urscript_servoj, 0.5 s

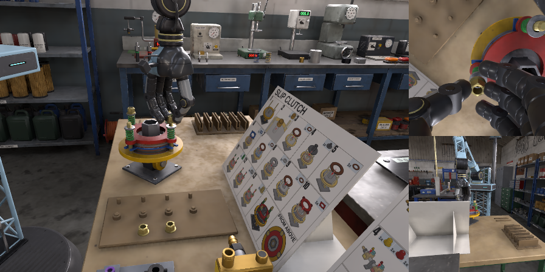R joints 16 41 34 104 -31 45 -125, 711 104 1041, 0 0 -100, -93 37 0, 14, tips 0 -19 176, 30 11 177, 0 19 179, -30 10 177. Torso joints 623. Base. Camera 991 -570 1308, -24 88 -41, 96 28 4
servoj([0.2802, 0.7115, 0.5906, 1.8115, -0.5395, 0.7819, -2.1761])
rq_move(231)
set_thumb([0.000, -0.019, 0.176])
set_index([0.030, 0.011, 0.177])
set_middle([0.000, 0.019, 0.179])
set_ring([-0.030, 0.010, 0.177])
set_torso([0.623])
set_base([0.000, 0.000, 0.0000])

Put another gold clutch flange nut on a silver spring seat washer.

servoj([0.2673, 0.7162, 0.5726, 1.8123, -0.5347, 0.7695, -2.1310])
rq_move(255)
set_thumb([0.000, -0.013, 0.174])
set_index([0.030, 0.010, 0.177])
set_middle([0.000, 0.008, 0.175])
set_base([0.000, 0.000, -0.0002])
